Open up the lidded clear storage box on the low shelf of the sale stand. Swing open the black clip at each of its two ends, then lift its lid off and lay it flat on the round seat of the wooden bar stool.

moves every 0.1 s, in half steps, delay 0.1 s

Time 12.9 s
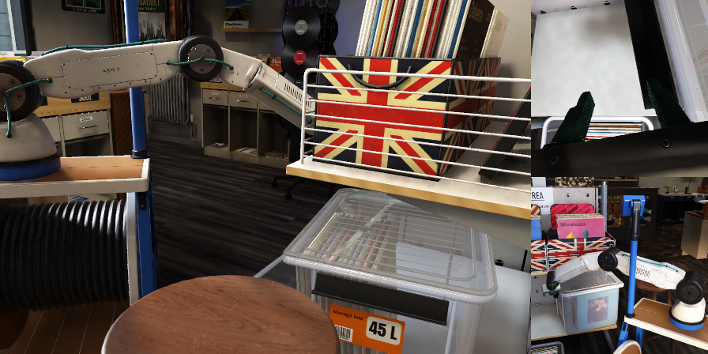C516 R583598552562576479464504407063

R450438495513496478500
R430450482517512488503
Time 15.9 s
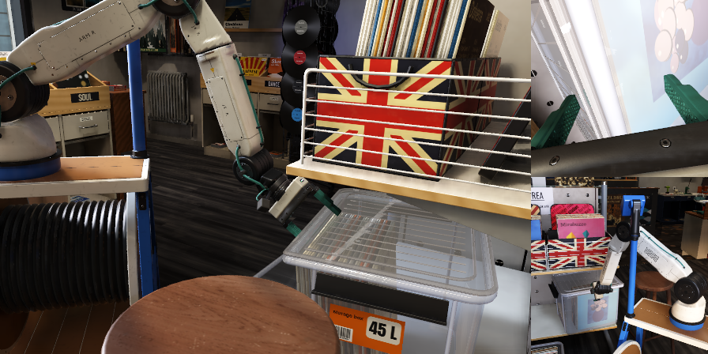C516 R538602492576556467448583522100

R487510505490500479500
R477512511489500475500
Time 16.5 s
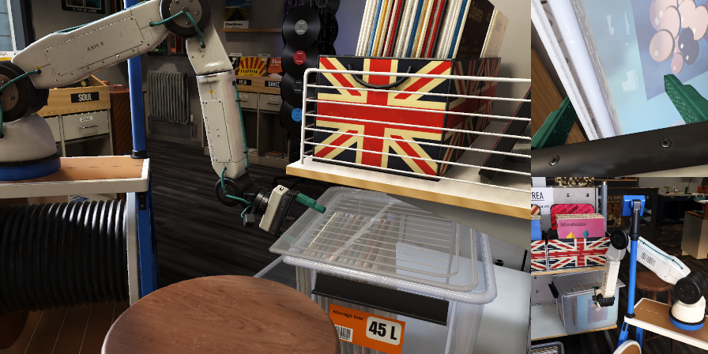C516 R532604495588529462473596512101

R484502507493500484465
R493482505492500482500
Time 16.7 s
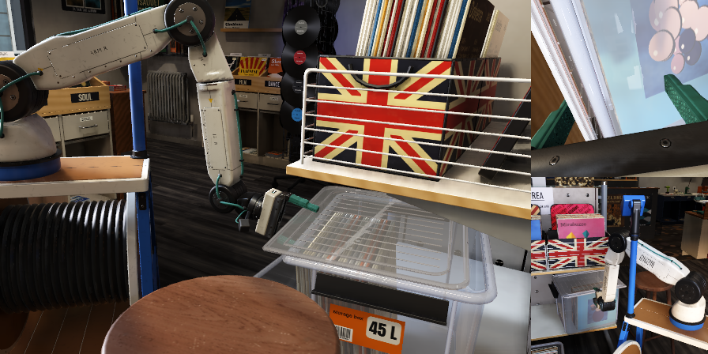C516 R530604496590521461480598508101

R500458500491500477460
R502448498491500477460
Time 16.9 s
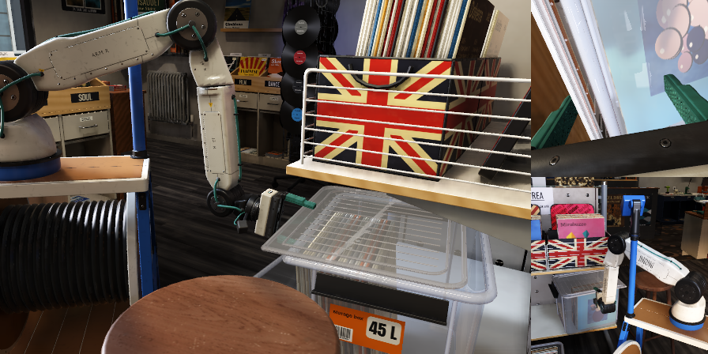C516 R529601496591513461488599505100

R502452498492500480460
R502472498495500487460
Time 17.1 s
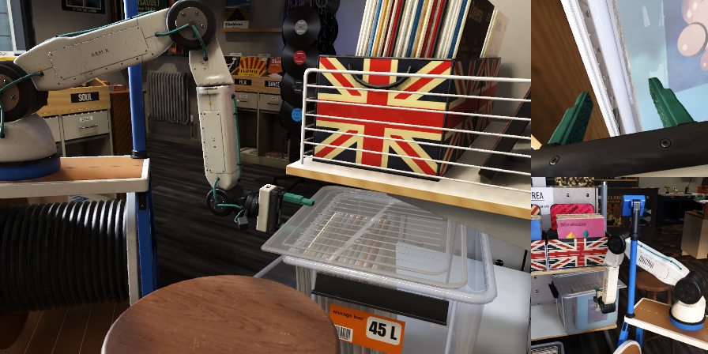C516 R530595496592504461496600502058

R500490498497500495468
R500498500
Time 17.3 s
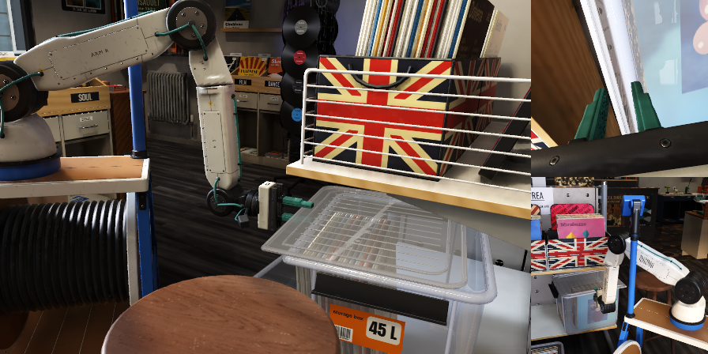C516 R530593496592500461500600500026

R500500502500500500474
hold
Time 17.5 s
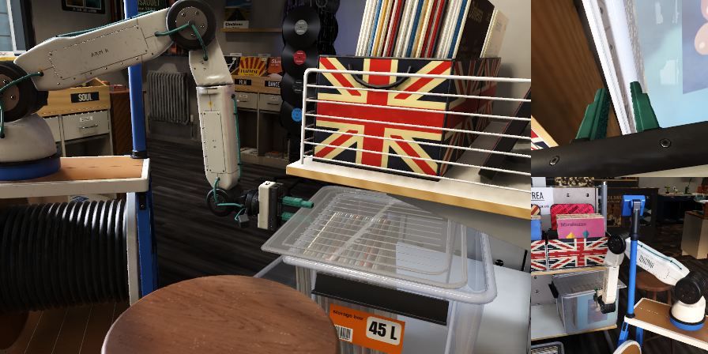C516 R530593496592500461500600500012

R500500500
hold
R500498500
R500484500
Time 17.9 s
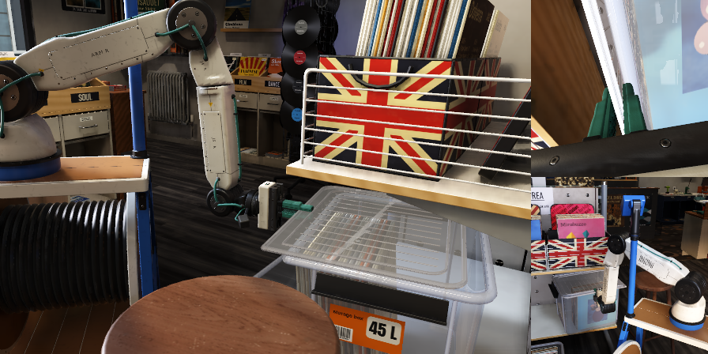C516 R530593496592500461500600500010

R500466500
R500446500
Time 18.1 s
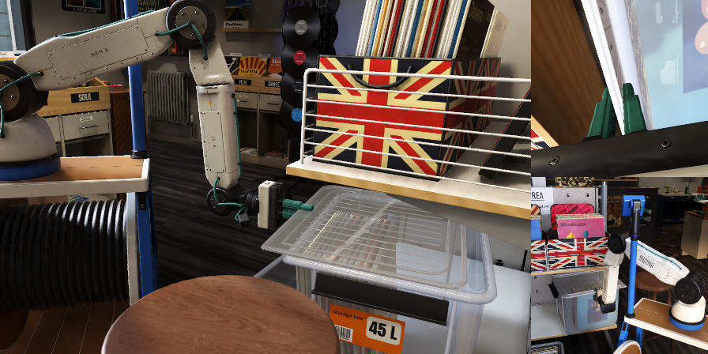C516 R530592496592501461499600500010

R500436500497500493500
R500454500
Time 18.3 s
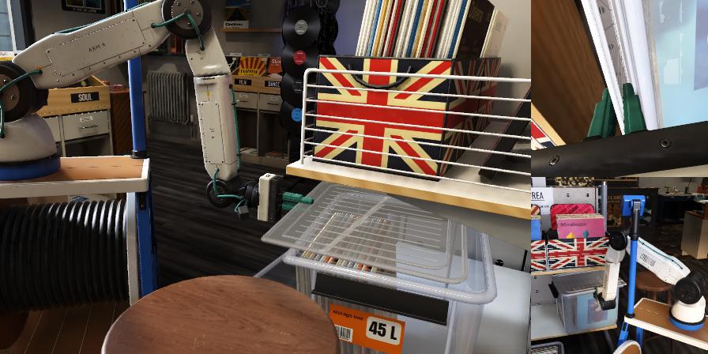C516 R530587496592502461498600501010

hold
hold
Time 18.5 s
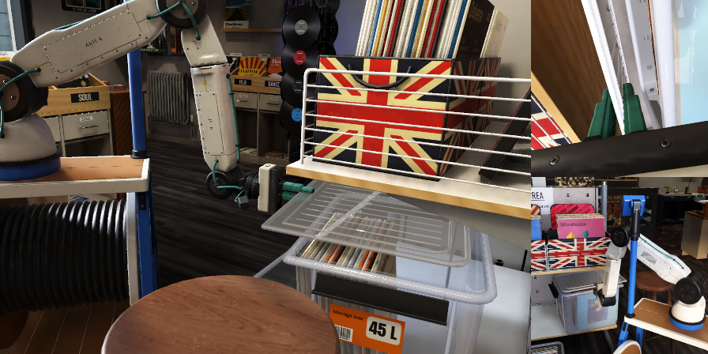C516 R530581496592501461499600500010

hold
R490498479497502495500
